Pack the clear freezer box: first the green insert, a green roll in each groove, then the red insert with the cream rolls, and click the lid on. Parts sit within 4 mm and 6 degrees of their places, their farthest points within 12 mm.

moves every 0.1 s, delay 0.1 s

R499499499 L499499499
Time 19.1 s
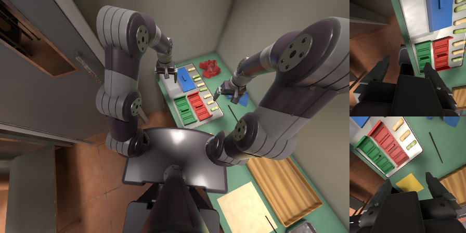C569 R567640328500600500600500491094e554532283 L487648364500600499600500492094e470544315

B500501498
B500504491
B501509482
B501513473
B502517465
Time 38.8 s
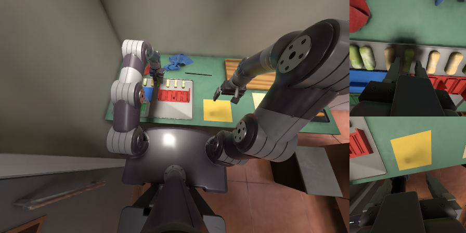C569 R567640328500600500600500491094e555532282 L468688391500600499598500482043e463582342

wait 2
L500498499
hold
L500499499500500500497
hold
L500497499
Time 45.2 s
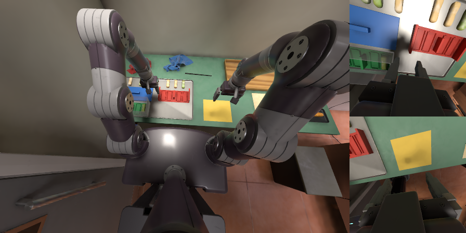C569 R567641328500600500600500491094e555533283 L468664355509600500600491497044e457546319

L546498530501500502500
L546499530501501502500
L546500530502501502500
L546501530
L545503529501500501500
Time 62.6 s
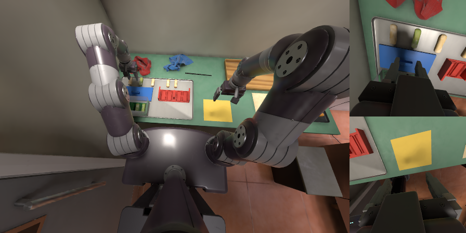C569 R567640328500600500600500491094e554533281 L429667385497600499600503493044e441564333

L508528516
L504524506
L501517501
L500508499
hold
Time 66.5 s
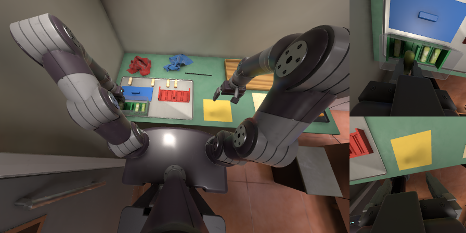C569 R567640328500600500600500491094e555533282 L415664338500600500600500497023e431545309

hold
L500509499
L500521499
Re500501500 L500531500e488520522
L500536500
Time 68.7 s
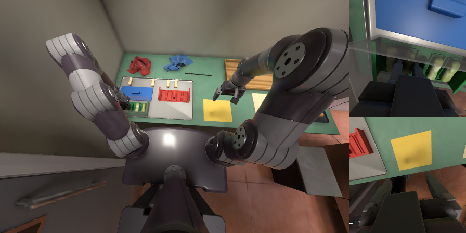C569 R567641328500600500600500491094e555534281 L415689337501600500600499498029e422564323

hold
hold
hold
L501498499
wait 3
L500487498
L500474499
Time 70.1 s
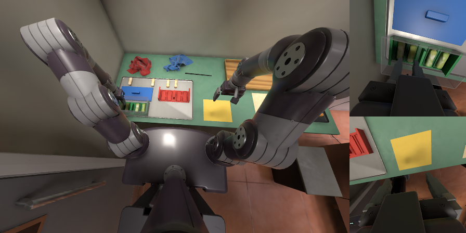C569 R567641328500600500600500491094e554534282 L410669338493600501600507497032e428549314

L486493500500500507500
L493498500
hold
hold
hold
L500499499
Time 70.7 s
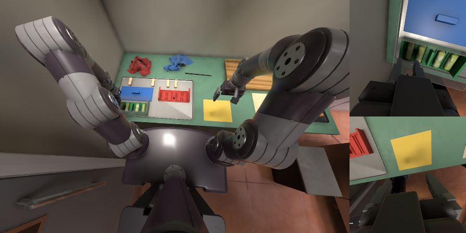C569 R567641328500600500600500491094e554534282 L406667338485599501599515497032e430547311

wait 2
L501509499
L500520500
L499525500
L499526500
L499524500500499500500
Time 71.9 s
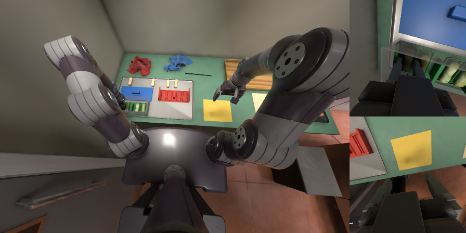C569 R567641328500600500600500491094e555534282 L404686338485599500599515498032e424563319

L499503499
L500500499
hold
L501499499500500501488
hold
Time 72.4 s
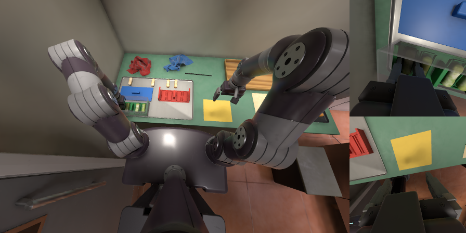C569 R567641328500600500600500491094e555534282 L404688338485599500599515498032e424565319

hold
hold
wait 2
L500498499
hold
hold
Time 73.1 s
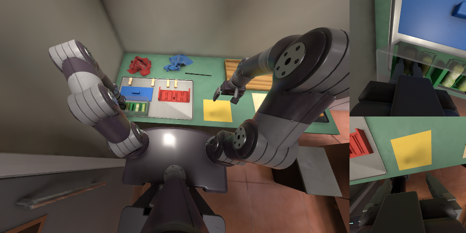C569 R567641328500600500600500491094e555534282 L404688338484599500599516498023e424565319

L499499498
hold
hold
L500500499
hold
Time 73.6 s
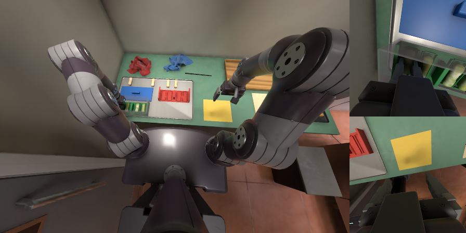C569 R567641328500600500600500491094e555534282 L403688338484599500599516498023e424565319

hold
L501499499501500500506
hold
hold
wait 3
L503481499
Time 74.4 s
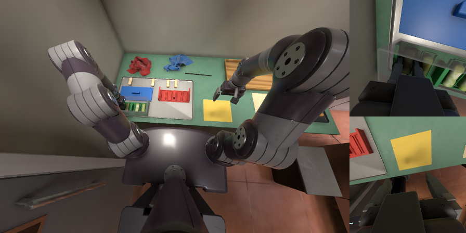C569 R567641328500600500600500491094e555534282 L403688338484599501599516498029e424565318

L508463499
L517457501500500499500
L527459504
L539468508499501498500
L548478511499501497500
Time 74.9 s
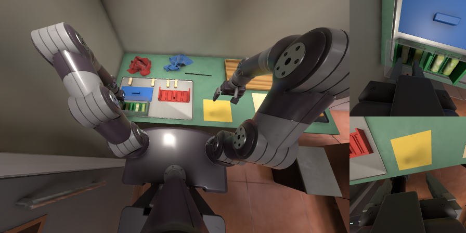C569 R567641328500600500600500491094e555534282 L412670340485599501599515498029e435548314

L552486513500501497500
L553491514500501496500
L554494513
L555497513500501496507
L555499514500501496500
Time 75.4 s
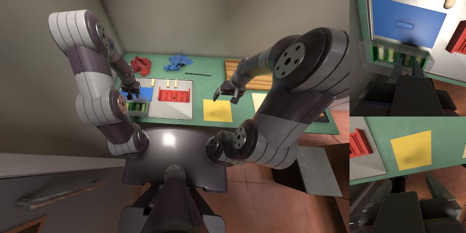C569 R567641328500600500600500491094e554534282 L437664346488599500599512496029e448545314

L554500514500501496500
L554501514500500496500
L554502513500500496500
L554503513500501496500
L554506514500501496500
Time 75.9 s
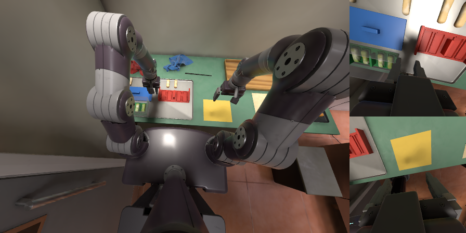C569 R567641328500600500600500491094e554534281 L469665355494600500600506495036e467549319

L553509514500501496500
L549513513501501496500
L540517510501501496500
L530520507
L518518504500500498500
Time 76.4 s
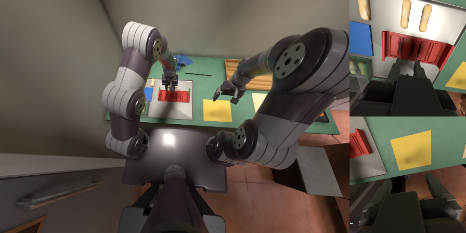C569 R567641328500600500600500491094e554534281 L493671362498600500600502494036e477557323

L508514501
L502508500
hold
hold
L500499499
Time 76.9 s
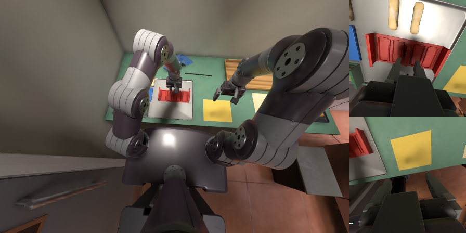C569 R567641328500600500600500491094e554534281 L498677363500600500600500494036e481563326

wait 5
L498500499
hold
hold
hold
L499508499
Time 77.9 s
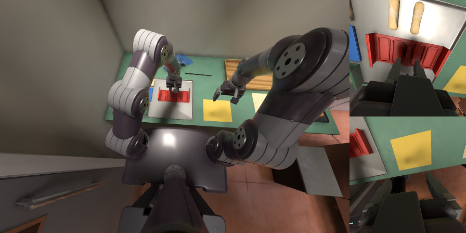C569 R567641328500600500600500491094e554534281 L498678363500600500600500494036e481563327

L499516499
L498519499
L498517499
L499513499
L499510499
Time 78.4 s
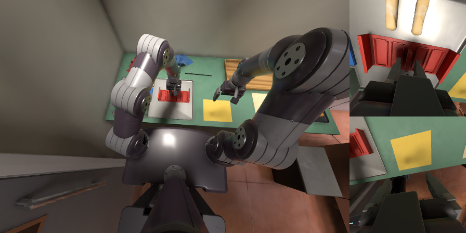C569 R567641328500600500600500491094e554534281 L497686363500600499600500494036e482569329

L499507499
L499504499501500500471
hold
hold
hold
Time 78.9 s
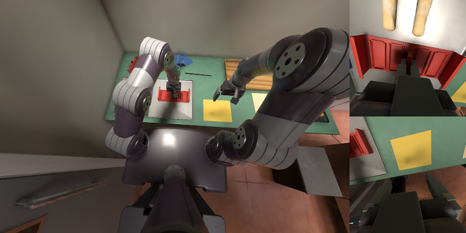C569 R567641328500600500600500491094e554534281 L497689363500600500600500494009e482572331

hold
L500499499500500500497
L500499499500500500504
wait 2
L499488499
L499476499
L497463498
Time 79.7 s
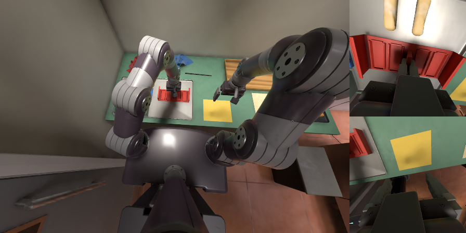C569 R567641328500600500600500491094e554534281 L497686363500600500600500494010e482570330

L492453496
L481453494500500499500
L469460490
L459471487501500499500
L452480485501500499500
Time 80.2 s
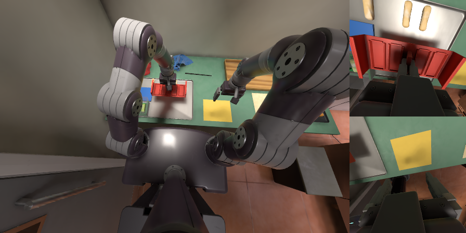C569 R567641328500600500600500491094e554534281 L487664360502600501600499493010e474552320

L449490483501500499500
L447496482501500499500
L446498482501499499500
L446499483501499499500
L448499483501500499500
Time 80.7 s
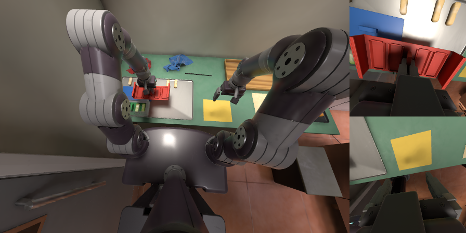C569 R567641328500600500600500491094e554534282 L457660350506600504600494494010e453543311

L448499482501500499500
L450500483501500500500
L455500484501500500500
L463499487501500500500
L469499489501500500500
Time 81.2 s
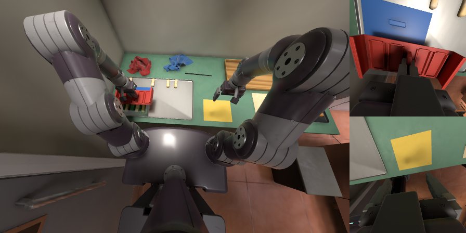C569 R567641328500600500600500491094e555534282 L434660343509599506599491493010e441542307

L478500492
L485500494
L493499497
L498499499500500500500
L500499499
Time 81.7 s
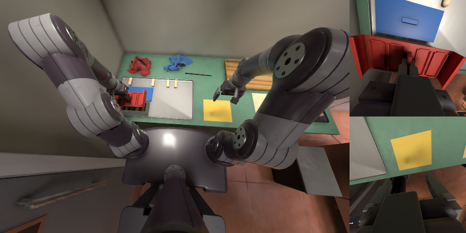C569 R567641328500600500600500491094e555534282 L425660340509599507599491493010e436543305

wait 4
L501499499
hold
hold
hold
L500501496501500500500
L500504493
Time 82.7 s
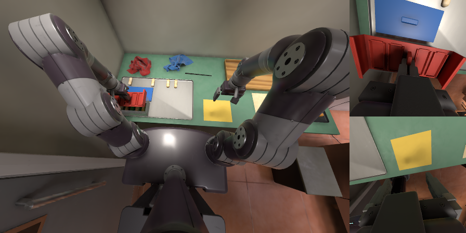C569 R567641328500600500600500491094e554534282 L425660340509599507599491493010e435543305

L499505492
L499505493
L499505494
L499505494
L499506495
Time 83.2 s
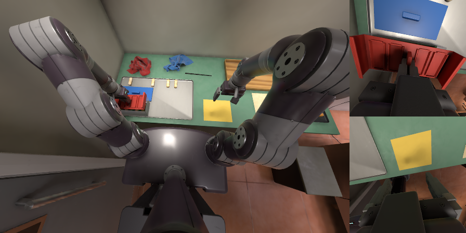C569 R567641328500600500600500491094e554534282 L424664336509599508599491493010e434544305

L498506498
L497506499
L497506499499500502500
L499508499497499504500
L501510500496499506500
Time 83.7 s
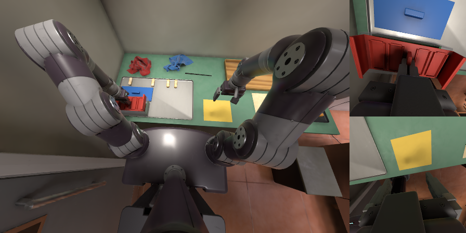C569 R567641328500600500600500491094e555534282 L423668336507600506600493494010e432546307

L502512501496500505500
L502513501497500504500
L501513500
L500511499
L500508498
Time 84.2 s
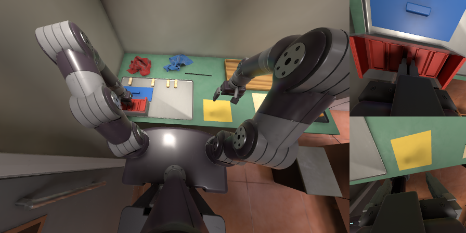C569 R567641328500600500600500491094e554534281 L424675336500600500600500494010e433551315

L500505499
L501502499
hold
hold
hold
L500500499500500500514
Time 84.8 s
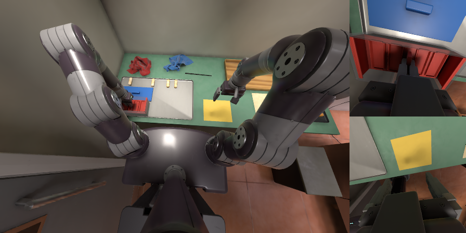C569 R567641328500600500600500491094e554534282 L424678336500600500600500494010e432554317

hold
hold
hold
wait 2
L500479499
L503462501
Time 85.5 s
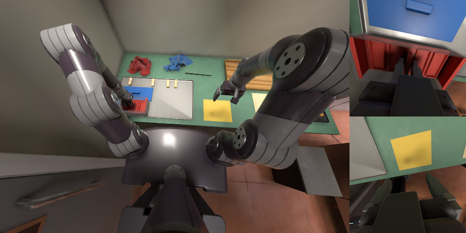C569 R567641328500600500600500491094e554534282 L424678336500600500600500494024e432554317

L517467511
L531480524
L539489533
L541495536
L542497535
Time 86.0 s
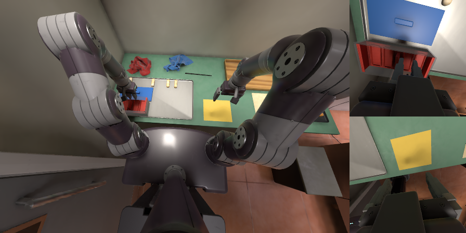C569 R567641329500600500600500491094e554534282 L435664346500600500600500494024e443546314

L542498534500500499520
L542499534
L542499534
L542501534
L542503535
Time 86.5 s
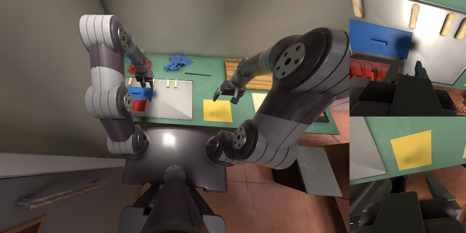C569 R567641328500600500600500491094e554534281 L457664365499600499600501494044e456551323

L541506535
L540510533
L536516529
L530520525
L522522518
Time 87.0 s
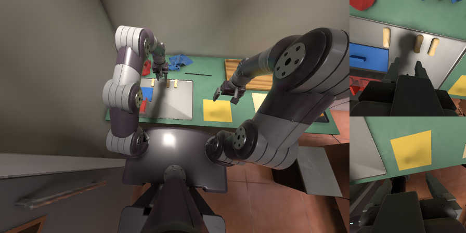C569 R567641328500600500600500491094e554534281 L480670385499600499600501494044e470569335

L514522511
L507518506
L502513502
L500507500
L500502499
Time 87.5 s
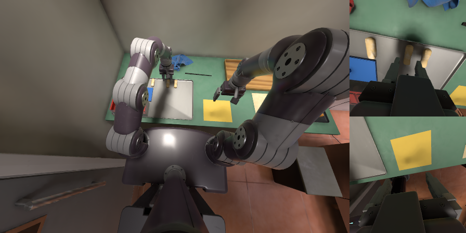C569 R567641328500600500600500491094e554534281 L486680390500600500600500494044e472577338

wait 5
L499499499
hold
hold
hold
L499509499
L499519499
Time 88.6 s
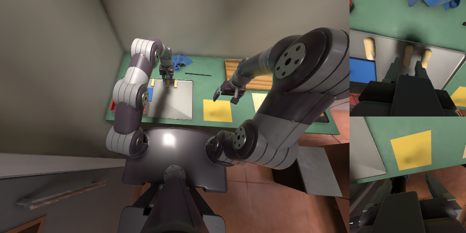C569 R567641328500600500600500491094e554534281 L486681390500600500600500494044e472578338

L500521500
L500519500
L499513499
L499506498500500500477
hold
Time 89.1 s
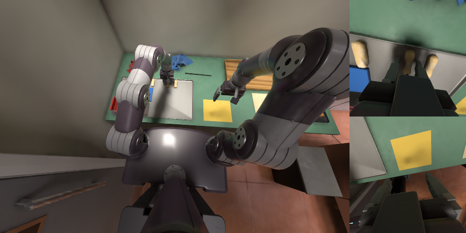C569 R567641328500600500600500491094e554534281 L485691390500600500600500494044e473585341

hold
hold
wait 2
L499488499
L498476497
L493465490500500499500
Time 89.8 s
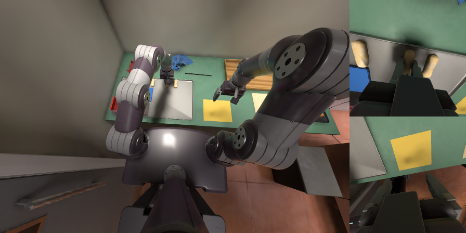C569 R567641328500600500600500491094e554534281 L485689390500600500600500494023e473584340

L487459483
L480461474500499498500
L474467467499499497500
L470476462499500497500
L468483459499500497500
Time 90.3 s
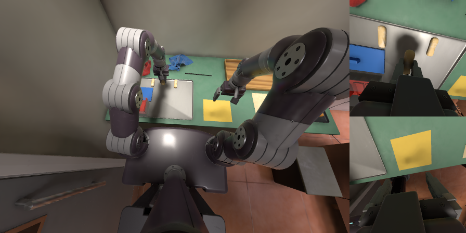C569 R567641328500600500600500491094e554534281 L477670379503600501600497495023e466562331

L466490457499499497500
L466495456499499497500
L466497456498500497500
L466499456498500497500
L468500459499500497500
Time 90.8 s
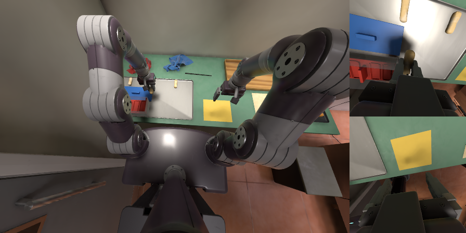C569 R567641328500600500600500491094e554534281 L459664357510599500599490496023e454549318

L471499463499500498500
L475500468499499498500
L480500474
L487500481499500499500
L491500486
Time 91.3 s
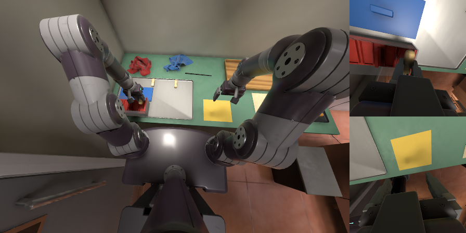C569 R567641328500600500600500491094e554534282 L445664339515599500599485497023e444545309

hold
hold
L500499499
hold
hold
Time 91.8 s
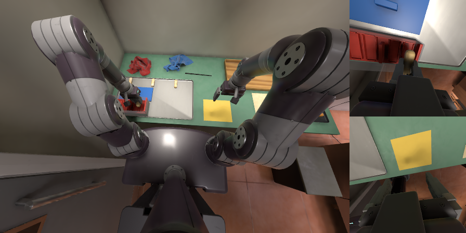C569 R567641328500600500600500491094e554534282 L442664336516599499599484497023e442544308

L500510498
L501520497
L502524498
L503523499
L503517499
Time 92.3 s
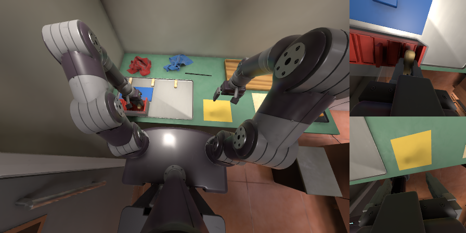C569 R567641328500600500600500491094e554534282 L443672335516599499599484497023e441550312

L502511498
L501505498500499500500
hold
hold
L500499500501500500503
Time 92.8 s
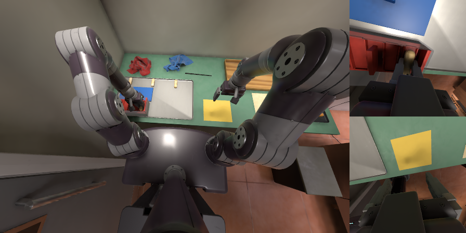C569 R567641328500600500600500491094e554534282 L444678335516599499599484498023e440554316

hold
L500499499500500500503
hold
hold
hold
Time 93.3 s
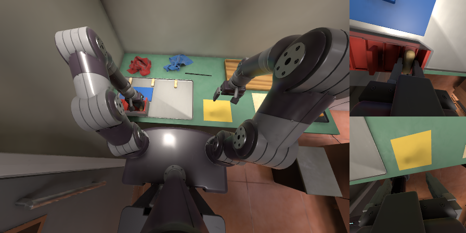C569 R567641328500600500600500491094e554534282 L444678335516599499599484498030e440554315

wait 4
L498481499
L498465502
L511468513500500501500
L526478525500501502500
L536488533500501503500
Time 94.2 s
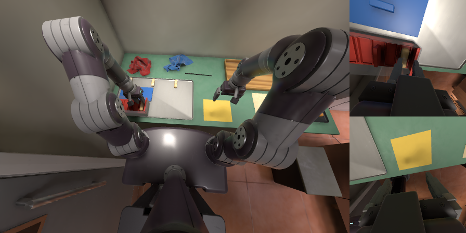C569 R567641329500600500600500491094e555534282 L449665341514599499599486497030e446546312

L539494536500501503500
L541496537501501502500
L541497536501500502514
L541499535501500502500
L541500536501501502500
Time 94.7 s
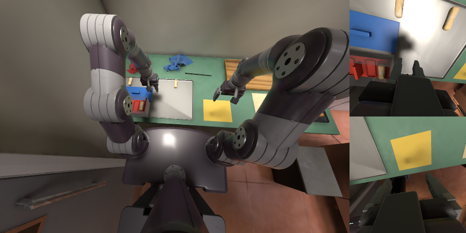C569 R567641328500600500600500491094e554534281 L468664359508600499600492496043e458549318

L541501536501501502500
L541503536501501502500
L539507535501501502500
L538511533501500502500
L533516529501500502500
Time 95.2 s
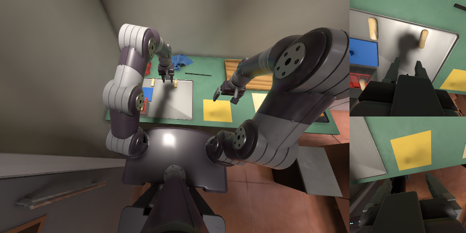C569 R567641328500600500600500491094e554534281 L489667379502600499600497495044e471561329

L526519523
L519522516501501501500
L512522510
L506517504
L502512501
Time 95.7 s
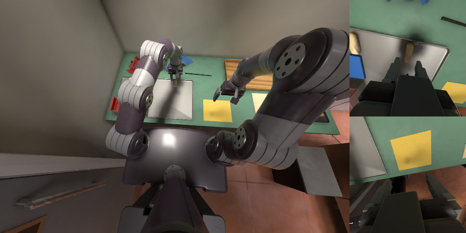C569 R567641328500600500600500491094e554534281 L500678388499600499600500494044e480578336

L500506500
hold
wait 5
L499499499
L498499499
hold
